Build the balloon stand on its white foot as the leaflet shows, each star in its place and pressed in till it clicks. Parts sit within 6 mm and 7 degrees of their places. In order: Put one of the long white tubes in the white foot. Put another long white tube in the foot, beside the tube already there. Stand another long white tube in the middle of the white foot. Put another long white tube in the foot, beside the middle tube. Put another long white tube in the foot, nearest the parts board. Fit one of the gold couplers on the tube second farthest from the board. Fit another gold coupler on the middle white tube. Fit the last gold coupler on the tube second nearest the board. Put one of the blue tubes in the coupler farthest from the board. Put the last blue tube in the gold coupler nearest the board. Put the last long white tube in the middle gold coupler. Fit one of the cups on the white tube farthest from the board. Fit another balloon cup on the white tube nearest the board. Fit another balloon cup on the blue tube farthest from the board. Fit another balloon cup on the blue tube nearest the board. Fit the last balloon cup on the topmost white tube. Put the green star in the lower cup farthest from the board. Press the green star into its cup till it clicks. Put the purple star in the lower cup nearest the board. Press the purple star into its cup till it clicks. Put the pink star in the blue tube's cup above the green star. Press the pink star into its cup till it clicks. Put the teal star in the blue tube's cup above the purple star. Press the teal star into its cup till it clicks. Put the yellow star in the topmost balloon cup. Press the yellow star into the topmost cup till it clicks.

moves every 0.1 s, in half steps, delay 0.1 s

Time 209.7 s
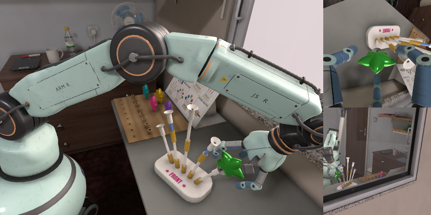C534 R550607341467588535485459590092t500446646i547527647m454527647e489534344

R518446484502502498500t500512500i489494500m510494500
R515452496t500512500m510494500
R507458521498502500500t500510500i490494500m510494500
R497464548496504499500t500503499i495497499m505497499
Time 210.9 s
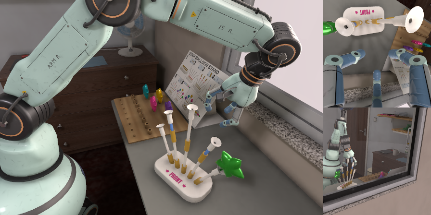C534 R544591379477593529492469595057t500463646i531518646m468518647e475513363

R466518598491508493500
R464520598489510492500
R464522598489510494500
R466524598491510495500
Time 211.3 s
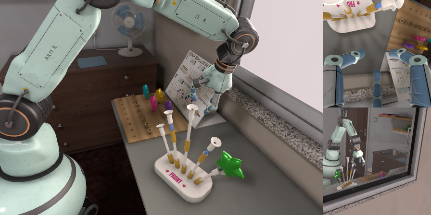C534 R536596402484596521498478598058t500462647i532518646m468519647e465506376

R466528598491508493500
R464528596489508492500
R462530594489510492500
R462534594491510493500
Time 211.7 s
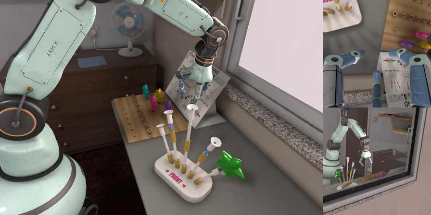C534 R528602424491599514504486599059t500462647i532518646m468519647e460506386

R464534594491508495500
R465536592491508495500
R465540592493508495500
R463542590493508495500
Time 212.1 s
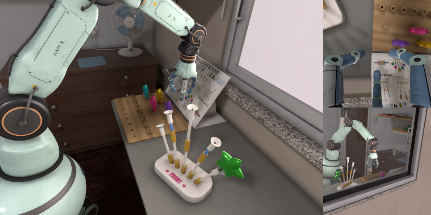C534 R521609441495600508510492599059t500462647i532518646m468519647e458508393

R463546588493506495500
R466550586495506495500
R469550576497506495500
R473550561497504495500
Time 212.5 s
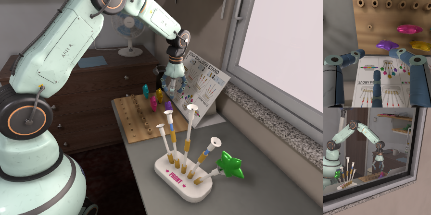C534 R513620460499600503514497599059t500462647i532518646m468519647e458515405

R482546542496502497500
R490536525
R496520512
hold
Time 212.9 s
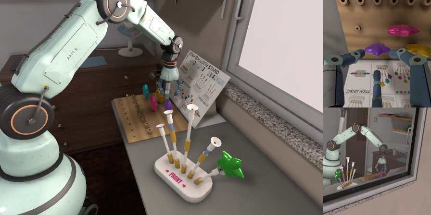C534 R510629468500600500516500599059t500462647i532518646m468519647e459522413

R500500500
hold
R500502500
R500518498500502500500
R500540498
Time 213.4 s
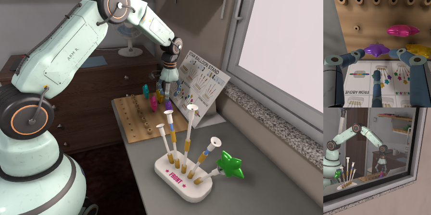C534 R510630469500600501516499599059t500462647i532518646m468519647e459522413

R500558500
R500566500
R500558500
R500544500
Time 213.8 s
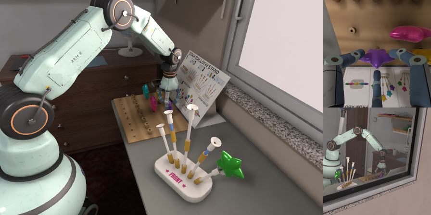C534 R510642468500600501517499599059t500462647i532518646m468519647e462528416

R500524500
hold
hold
Rt500505500i496498500m504498500
hold
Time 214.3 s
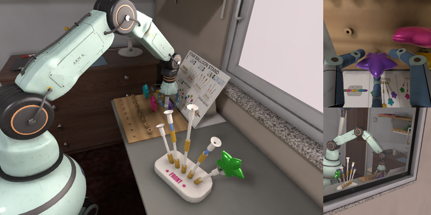C534 R510646468500600501517499599059t500462647i532518646m468519647e463531417

Rt500505500i496498500m504498500
Rt500505500i496498500m504498500
Rt500505500i496498500m504497500
Rt500505500i496498500m504497500
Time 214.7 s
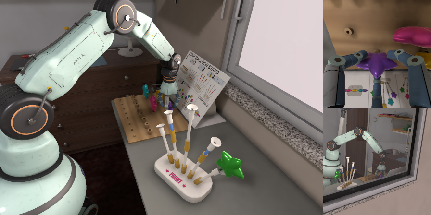C534 R510646468500600501517499599048t500469646i528516646m472516647e463531417

Rt500505500i496498500m504497500
Rt500505500i496498500m504498500
Rt500505500i496497500m501500500
Rt500501499i499499499m502499499
